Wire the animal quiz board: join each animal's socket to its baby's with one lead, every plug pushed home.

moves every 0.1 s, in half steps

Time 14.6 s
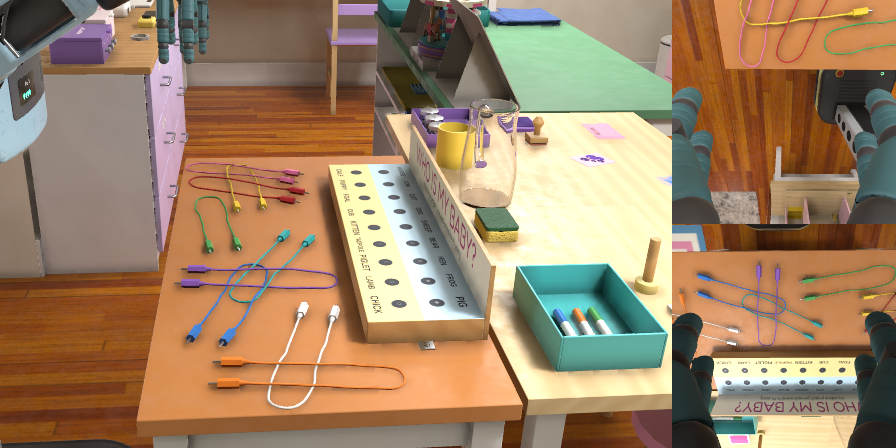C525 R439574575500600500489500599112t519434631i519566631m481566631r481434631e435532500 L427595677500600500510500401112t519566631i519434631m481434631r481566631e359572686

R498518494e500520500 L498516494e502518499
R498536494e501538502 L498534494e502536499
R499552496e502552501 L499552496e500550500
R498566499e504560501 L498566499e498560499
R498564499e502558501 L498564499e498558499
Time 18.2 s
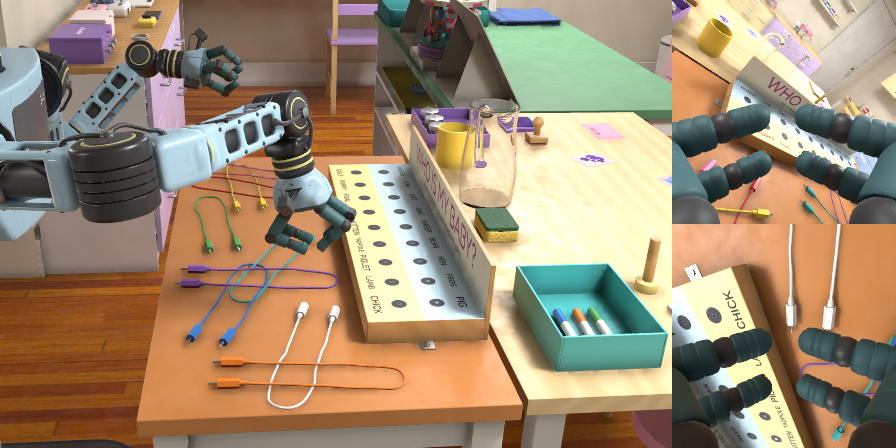C525 R496644532526596495405527517012t519486606i519515605m481515605r481485606e439589471 L455614684600506492498430428011t519513606i519486605m481486605r481514605e351657652

Rt500496503i500503504m500503504r500497504 L630502532496474478500t500504503i500497504m500497504r500503504
R496504499i500504504m500504504r500496504 L626498529512478507500
L608496525528484534500t500505503
L586494521536488550500
L563494518543492559500
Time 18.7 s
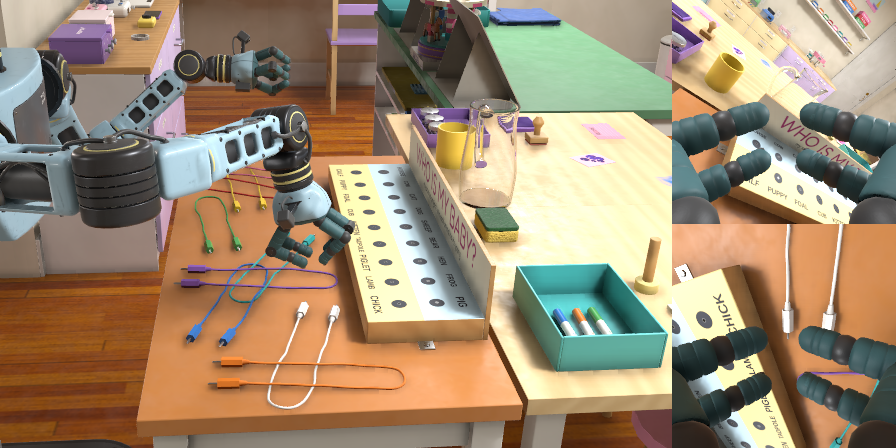C525 R496647532527596495405528517018t519483609i519517609m481517609r481483609e439590471 L478614689600505505507434425017t519517609i519483609m481483609r481517609e368654660

L546492517544496563500
L533494514546500562500
L523494510546502562500
L515494509546504562500
L510494506545504560500
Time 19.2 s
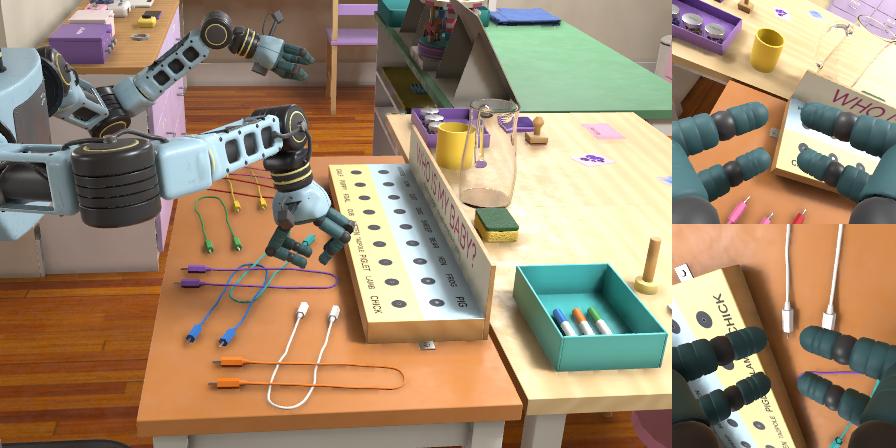C525 R496647532527596495405528517019t519483609i519517609m481517609r481483609e439590470 L488614692588545514529472409018t519517609i519483609m481483609r481517609e377633677

L503494505539506554500
L499496504532506543500
L497496503520504528500
hold
hold
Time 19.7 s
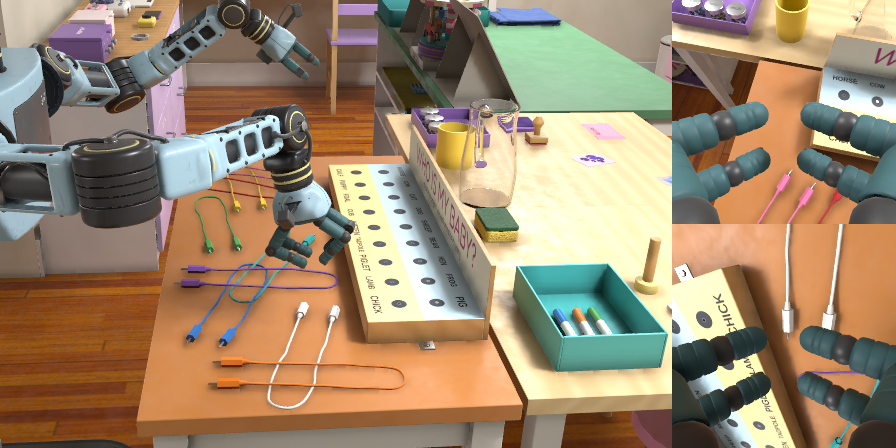C525 R496647532527596495405528517019t519483609i519517609m481517609r481483609e439590471 L488614693573564523530500405018t519517609i519483609m481483609r481517609e384621680

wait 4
L497496497
R497500497 L497496495
hold
hold
hold
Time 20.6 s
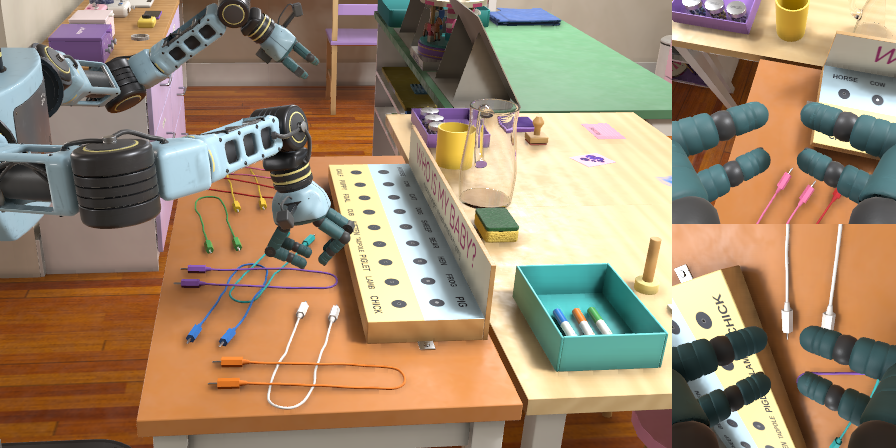C525 R496647532527596495405528517019t519483609i519517609m481517609r481483609e439590470 L488613692573564523530500405018t519517609i519483609m481483609r481517609e384621680

R509530487501498502500
R522562480502498506500t500503499i500496498m500496498r500504498
R528588472502498508500t500501500i500499500m500499500r500501500
R528596474502498508500t500504498i500494497m500494497r500506497
R523598477502498506500t500500501i500500501m500500501r500500501
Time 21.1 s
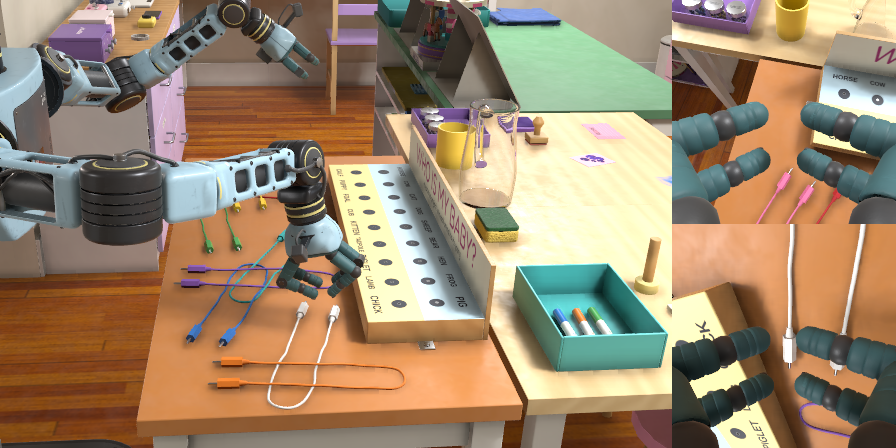C525 R500661528523597496404523516013t519485608i519514608m481514608r481486608e440595471 L488613692573565523530500405018t519517609i519483609m481483609r481517609e384621680

R516596483502498506500
R509580487501498504500t500499501
R502560493t500498500i500503501m500503501r500497501
R499538496
R498524499e505504509
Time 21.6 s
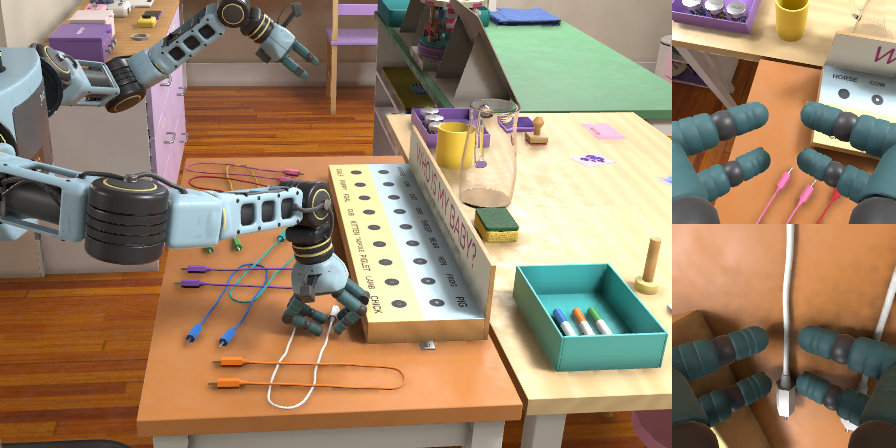C525 R502674526521598497404522515017t519483609i519516609m481516609r481483609e440602472 L488613692573564523530500405018t519517609i519483609m481483609r481517609e384621680

Rr500499500e505502509
hold
Ri500503501m500503501
Ri500503502m500503502
Ri500504502m500504502
Ri500504503m500504503
Rr500501501
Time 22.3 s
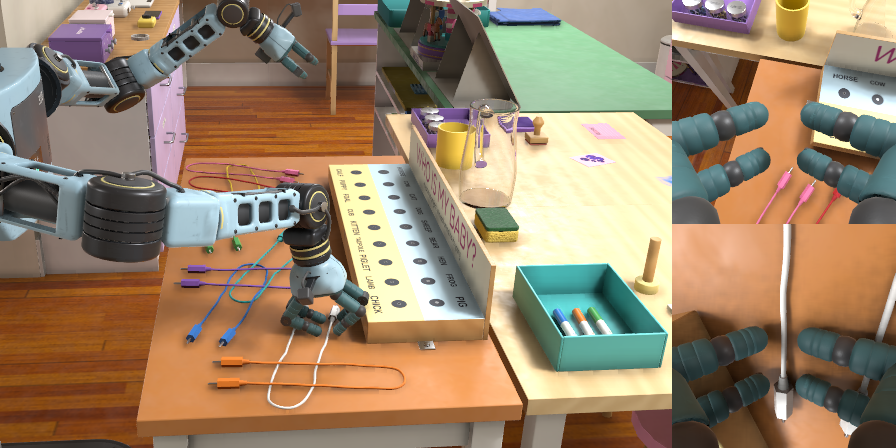C525 R502674526523597497404523515017t519483609i519516607m481516607r481482608e440602472 L488613692573564523530500405018t519517609i519483609m481483609r481517609e385621680

Ri500505504m500504503
R501508498m500505504
R501498498r500500502
R503494495i500505505m500505504r500500502
R504494493i500505504m500505504
R504500491
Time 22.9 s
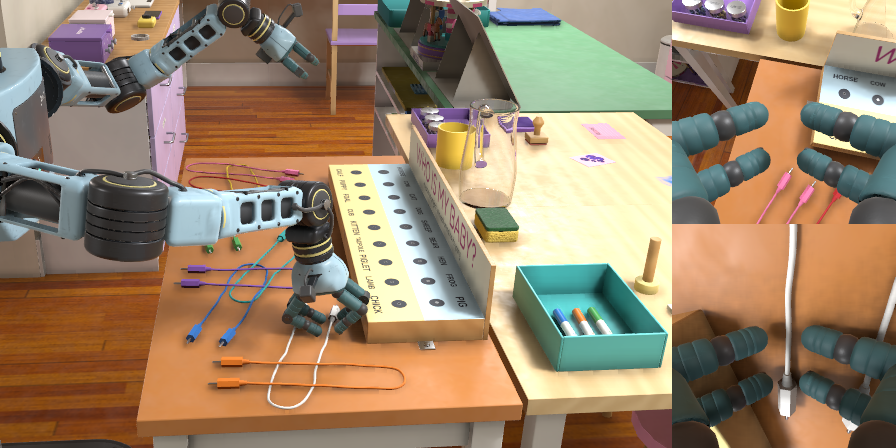C525 R502673526522598497404522515020t519483609i519519610m481519610r481484609e440602472 L488614693573564523530500405018t519517609i519483609m481483609r481517609e385621680

R502508491m500503502
R500514492m500502501r500497501
Rt500505500i500495500m500495500r500505501
Ri500494499m500494499r500505500
Rt500505500i500494499m500494499
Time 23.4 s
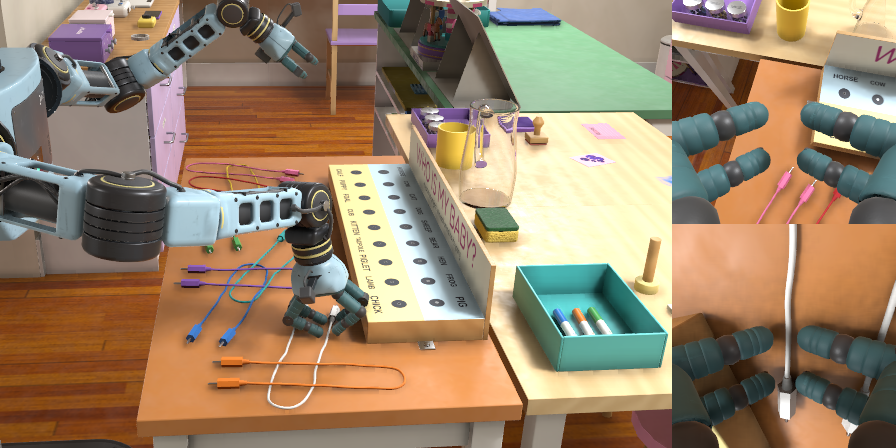C525 R502674525522597497404522515012t519487609i519515610m481515610r481486609e440602472 L488613693573564523530500405018t519517609i519483609m481483609r481517609e385621680

Rt500505500i500494499m500494499r500505499
Rt500505500i500495500m500495500r500505500
Rt500505500i500495500m500495500r500505500
Rt500505500i500495500m500495500r500505500
Rt500504500i500495500m500495500r500505500
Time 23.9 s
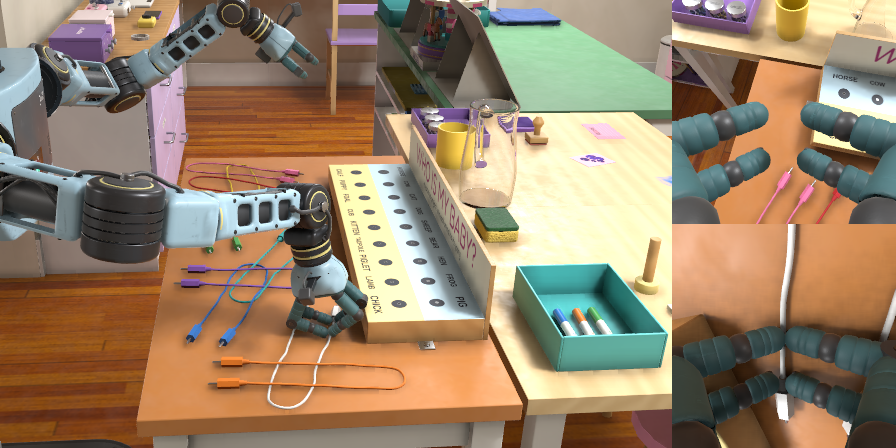C525 R502674525523597498404523515000t519494609i519508609m481508609r481489610e440602471 L488613692573564523530500405018t519517609i519483609m481483609r481517609e385621680

Ri500495500m500495500r500506499
R501506498t500501499i500499499m500499499r500502498
R501502498t500504497i500495496m500496497r500506496
R501494498
R501482498m500496497
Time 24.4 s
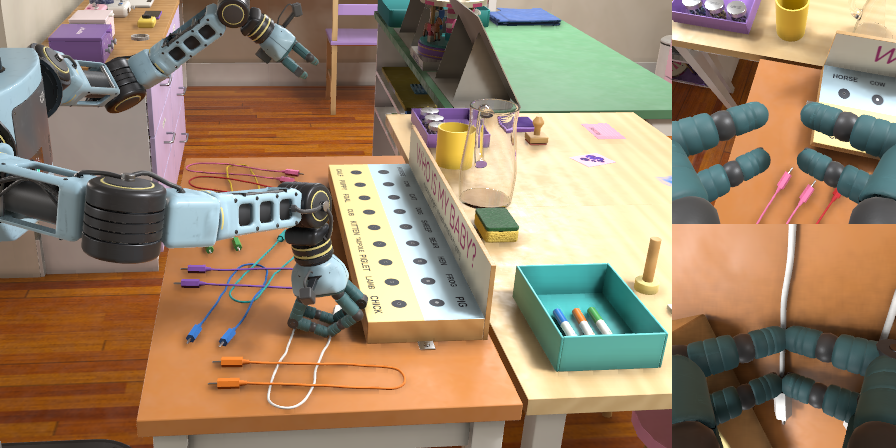C525 R502674525522597497404522515000t519495609i519507609m481506609r481492608e440602472 L488613692573564523530500405018t519517609i519483609m481483609r481517609e385621680

R499464498
R498448499i500494496m500495497r500505497
R495454497t500504497m500495496
Ri500493495m500494496r500506496
Rt500503498i500495496m500496497r500504497
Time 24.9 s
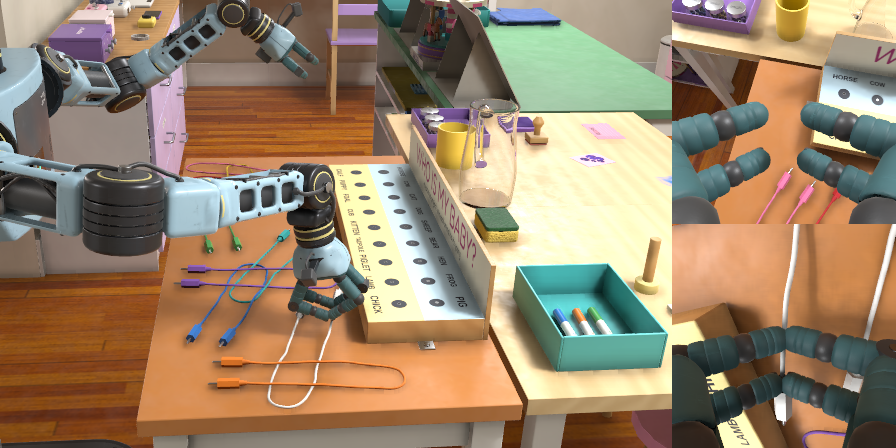C525 R502666525521598497403521515000t519495609i519507609m481506609r481492609e440599471 L488613692573564523530500405018t519517609i519483609m481483609r481517609e384621680

Rt500501499i500498498m500498499r500502499
hold
Rt500501499i500498498
R499472498497494497500t500501499i500498498
R500424500492486492500
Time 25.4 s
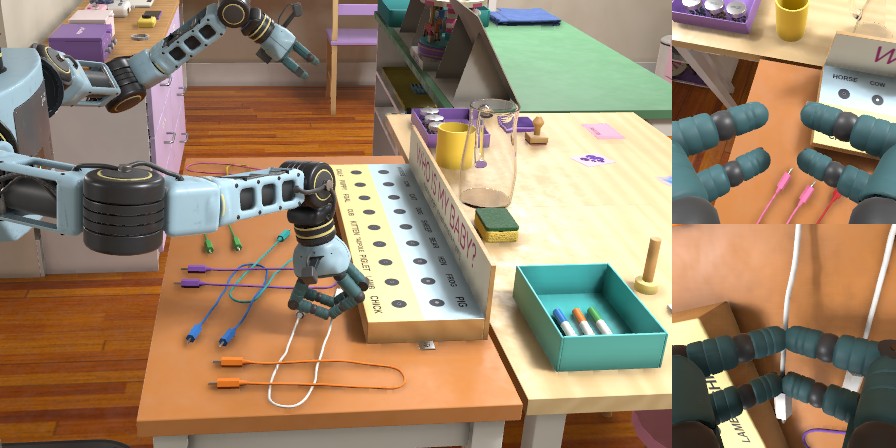C525 R503665525521598496403522513000t519495609i519507609m481506609r481492609e440599471 L488613692573564523530500405018t519517609i519483609m481483609r481517609e384621680

R504388501483472484500e496444499
R508378500475460476500t500501499
R516390500467450469500
R527406501464446466500t500500499i500498498
R538422502465444464500
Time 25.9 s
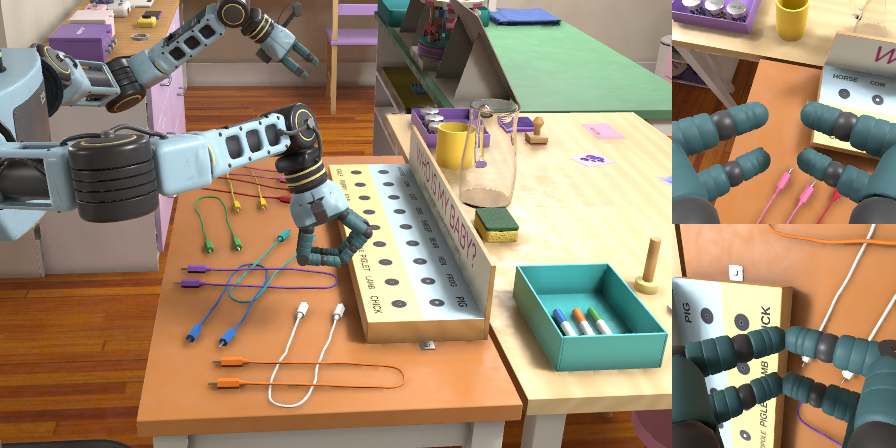C525 R507642525541590488410538479000t519494609i519507609m481505609r481492609e438588470 L488613692573564523530500405018t519517609i519483609m481483609r481517609e384621680

R548434502465444462500i500499499
R552446501464446460500i500499499
R554458500466448457500
R554472502465448455500
R552486503465450453500
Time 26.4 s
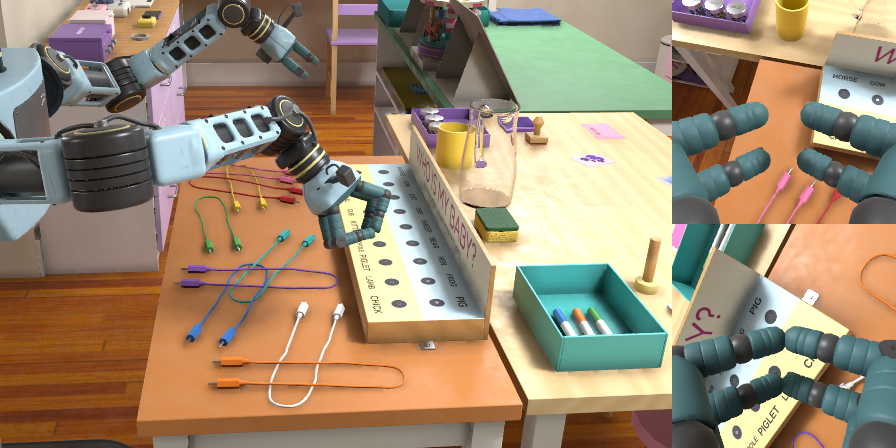C525 R518632526569571489439550438000t519494608i519507609m481505609r481492609e437585469 L488613692573564523530500405018t519517609i519483609m481483609r481517609e384621680

R549496504464452452500
R543500507464454452500
R537504509462458450500i500498499
R530506511459460449500t500501500
R524506512457464447500
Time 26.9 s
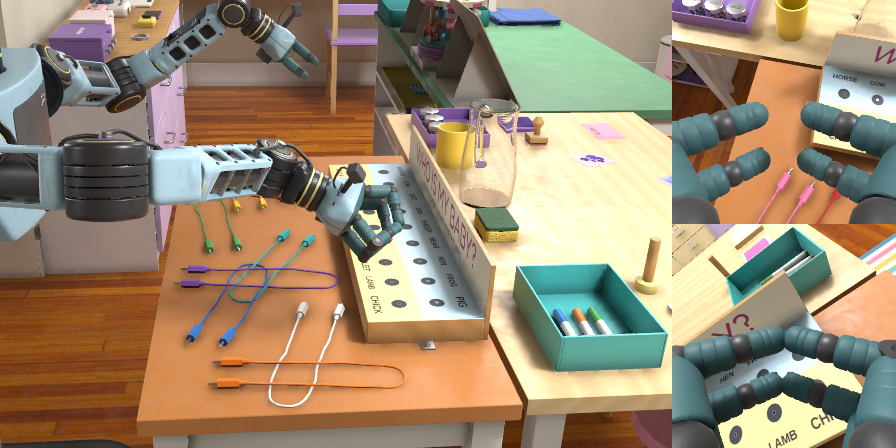C525 R527632528590544497475544414000t519494608i519507609m481505609r481492609e437588467 L488613692573564523530500405018t519517609i519483609m481483609r481517609e384621680

R516506514455468448500e508522508
R510508514453472448500e509522510
R506514513449474449500e513526517
R503532510452480453500e513534519
R501562504456484460500
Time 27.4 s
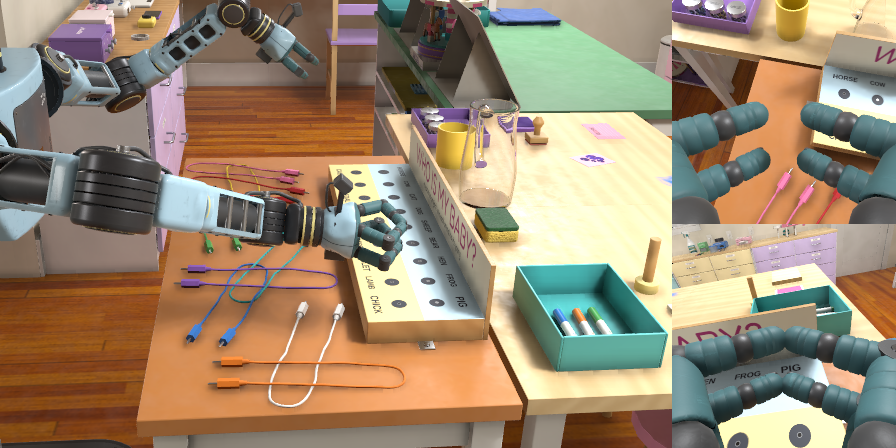C525 R530635531599509507506512401000t519494609i519507609m481505609r481492609e439593469 L488613692573564523530500405018t519517609i519483609m481483609r481517609e384621680

R499568502468490471500
R498550501481494484500
hold
hold
hold
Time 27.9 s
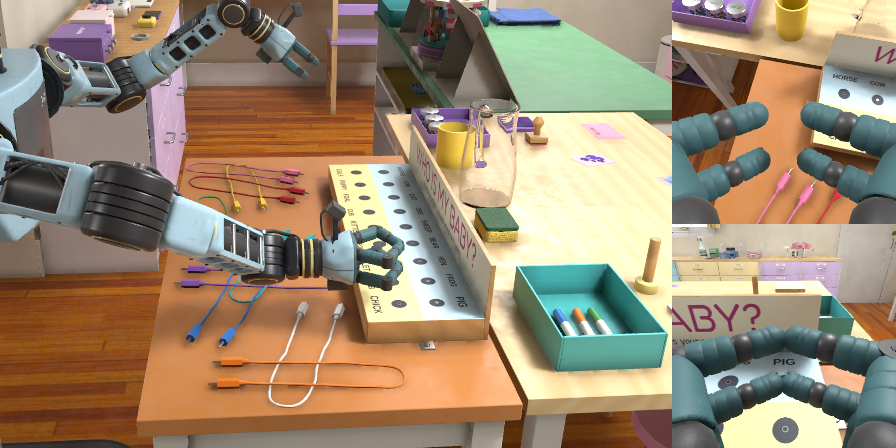C525 R530642531599500510510500401000t519494609i519507609m481505609r481492609e441599473 L488613692573564523530500405018t519517609i519483609m481483609r481517609e384621680

Rt500502499
R497494497502502501500t500501499
R497468497513508511500t500498500i500501499m500502499r500499499
R495440497528516521500t500491500i500507500m500508500r500494500
R490434501542524532500t500488500i500511500m500511500r500491500
R480448501550528539500m500510501
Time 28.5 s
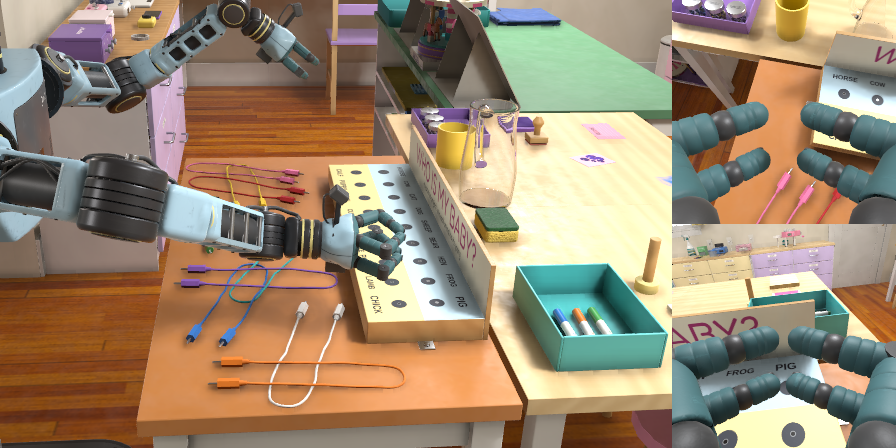C525 R530636531600509504503513401009t519487609i519512609m481511609r481488609e440595471 L488613692573564523530500405018t519517609i519483609m481483609r481517609e384621680

R469468502554530539500
R461482500556532541500m500503500r500497500
R452490500556534541500
R446494500554536541500i500499500
R442496501553536542500i500499500
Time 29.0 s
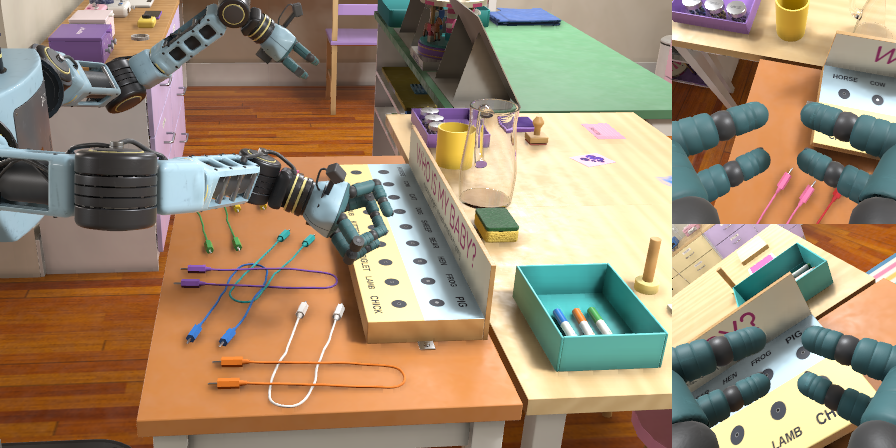C525 R523632531593535492476543413020t519482609i519518609m481517609r481483609e439591470 L488613692573564523530500405018t519517609i519483609m481483609r481517609e384621680

R440496501553538542500
R438496502553540542500e498486499
R438496502551542542500e501490504
R436496502549544543500e501492504
R435496503549546543500e501498502
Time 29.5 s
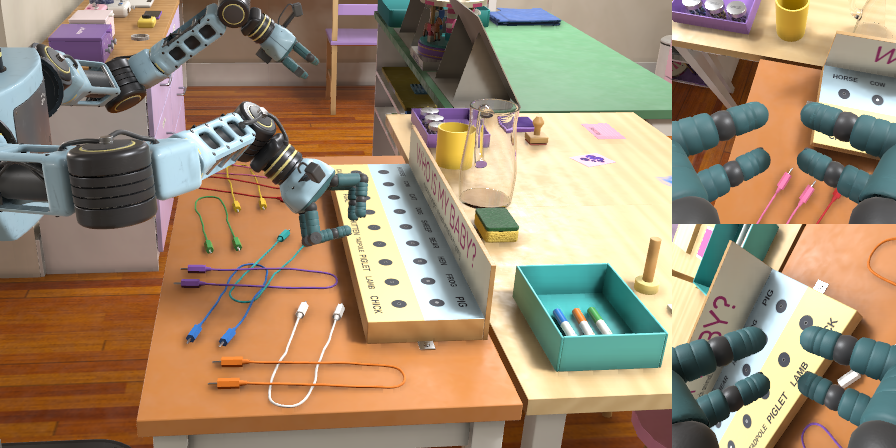C525 R509632532574566487438558448019t519482609i519517609m481517609r481482609e438589469 L488613692573564523530500405018t519517609i519483609m481483609r481517609e384621680

R435498503547548543500
R438500502544550542500
R447510502542550541500
R459526501539552539500
R473562499534548534500
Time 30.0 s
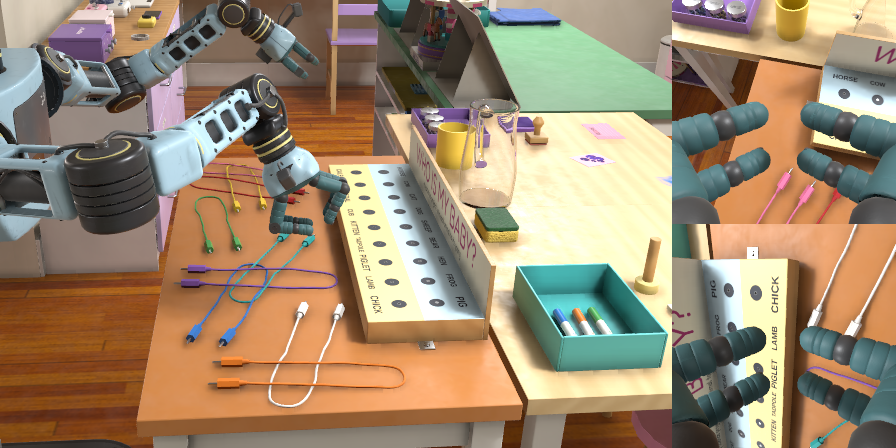C525 R497634533547588491412546492019t519482609i519517609m481517609r481482609e438591469 L488613692573564523530500405018t519517609i519483609m481483609r481517609e384621680

R485588500528540528500
R493578498519526518500
R497546497
hold
hold
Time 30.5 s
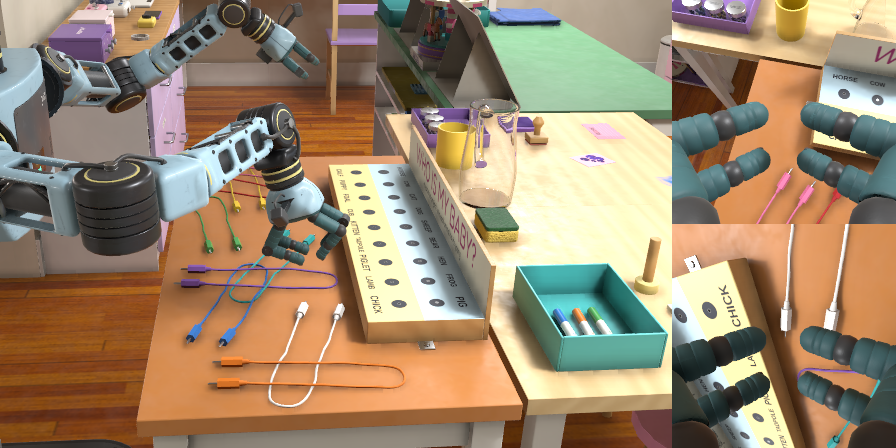C525 R495646533534594495407534514019t519482609i519517609m481517609r481482609e439597469 L488613692573565523530500405018t519517609i519483609m481483609r481517609e384621680

hold
hold
R489488499503502520500
R477480500506504538500
R468486502508506554500
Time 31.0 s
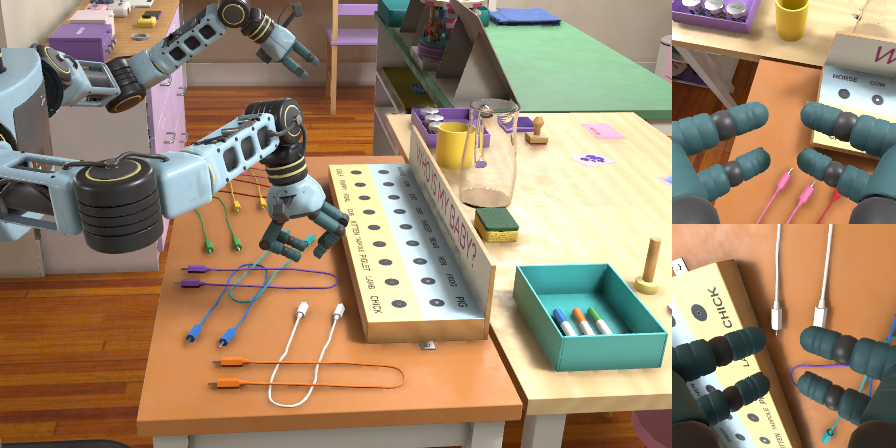C525 R493645533522597497404523516019t519482609i519517609m481517609r481482609e439596470 L488613692573564523530500405018t519517609i519483609m481483609r481517609e384621680

R465502501509506556500e515502531
R473508501507504542500
R485506498504502524500
hold
hold
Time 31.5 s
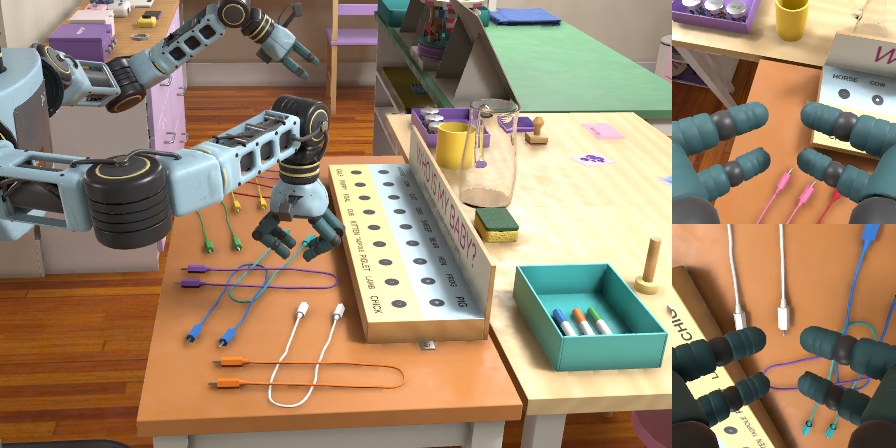C525 R489646533500600500402500518019t519482609i519517609m481517609r481482609e441597473 L488613692573564523530500405018t519517609i519483609m481483609r481517609e384621680

hold
hold
R497532488
R497566480
R495592474
R495600474
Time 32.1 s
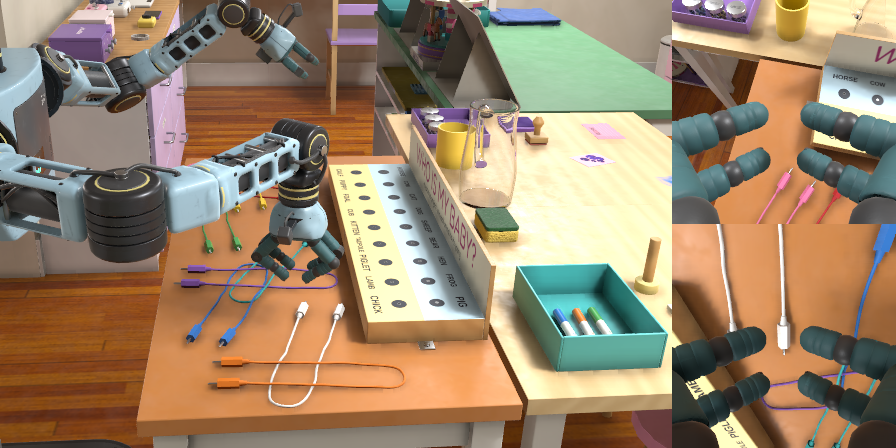C525 R488656531500600500402500518019t519482609i519517609m481517609r481482609e440600472 L488613692573564523530500405018t519517609i519483609m481483609r481517609e384621680

R496602478
R495598483500498500500e494534493
R497582488
R496560493
R497540497
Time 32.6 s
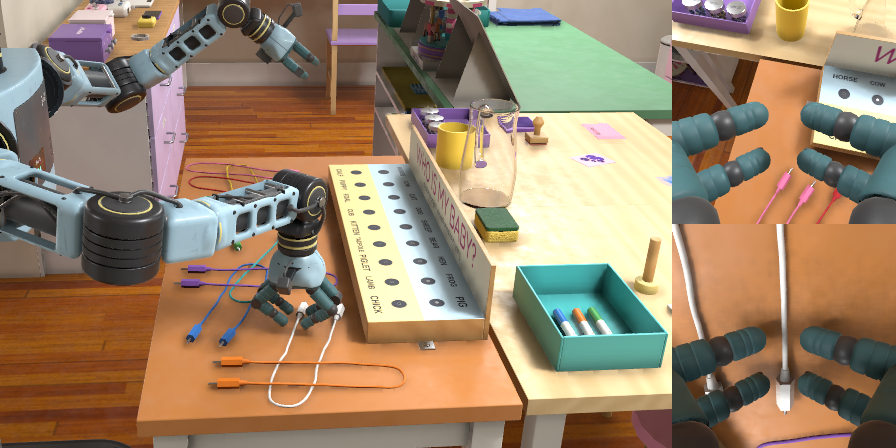C525 R488673528499600500402499518019t519482609i519517609m481517609r481482609e439607470 L488613692573565523530500405018t519517609i519483609m481483609r481517609e384621680

R498526499
R498514501
hold
Rt500501501m500501501r500500501
Rt500504501i500496501m500496501r500504501
hold
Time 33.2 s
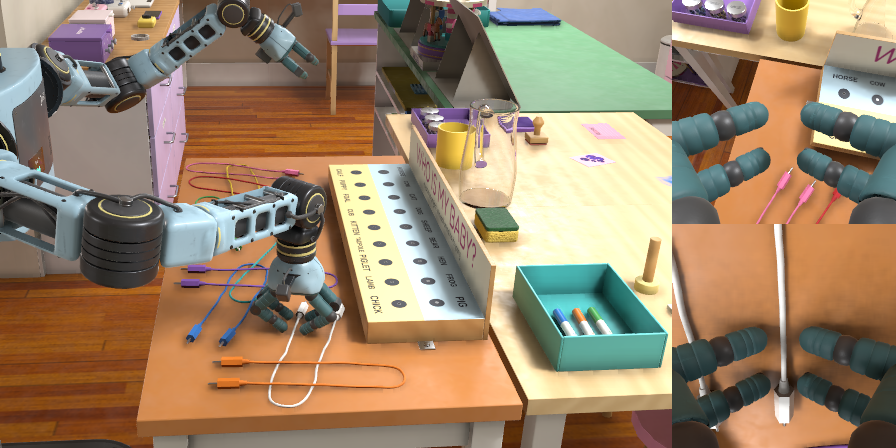C525 R488675528500600500402500518017t519483609i519517608m481517608r481483608e439608470 L488613692573564523530500405018t519517609i519483609m481483609r481517609e384621680

Rt500504501i500496501m500496501r500504501
Rt500505501i500496501m500496501r500504501
Ri500495501m500496501r500504501
Rt500505500m500495500r500504500
Rt500505500i500495500m500495500r500505500
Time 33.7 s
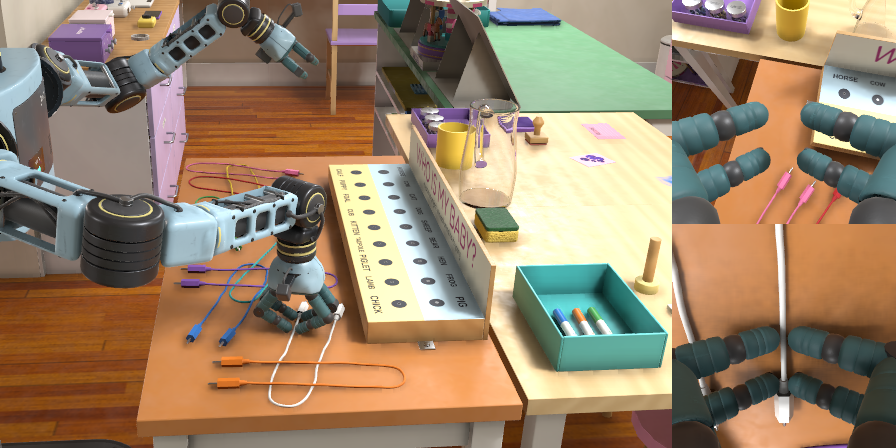C525 R488675528500600500402500518003t519490609i519510609m481510609r481489609e439608470 L488613693573564523530500405018t519517609i519483609m481483609r481517609e384621680

Rt500505500i500495500m500500501r500500501
Rt500505501
Rt500505500i500495500m500501500
Rt500505500r500499500
Rt500501499i500497499m500497499r500502499
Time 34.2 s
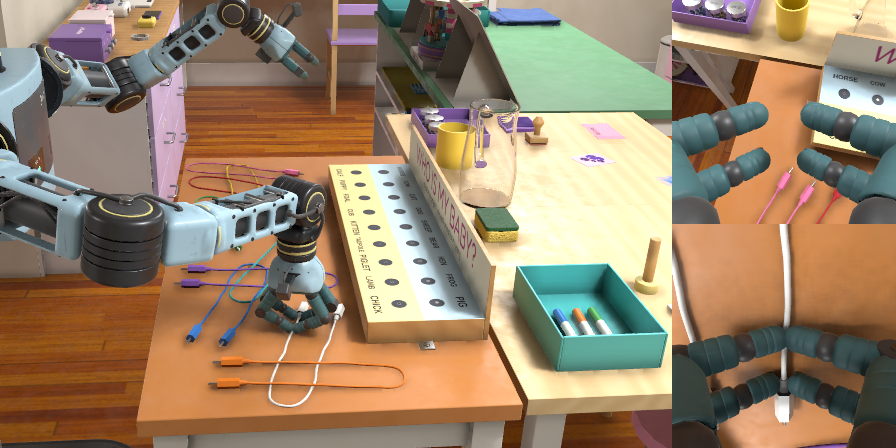C525 R488675528500600500402500518000t519495610i519507610m481510609r481489609e439608471 L488613693573564523530500405018t519517609i519483609m481483609r481517609e384621680

Rt500504496i500493495m500493496r500507496
Rt500506494i500490492m500490493r500510493
R499506496i500489492m500490493r500510493
R499502496t500507495
R499498496i500490493
